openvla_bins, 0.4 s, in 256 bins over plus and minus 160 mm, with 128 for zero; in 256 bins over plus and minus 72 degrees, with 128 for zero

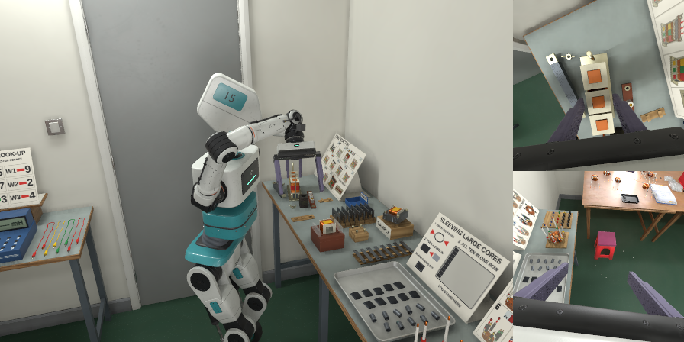R 153 63 1380, 10 95 -30, -99 8 -7, 128. L 221 25 2376, 5 92 38, 100 -4 -3, 61. Base. Camera 1060, -5 -92 -38

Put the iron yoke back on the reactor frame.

128 128 128 128 128 128 255 127 116 123 128 128 128 125 128 128 128
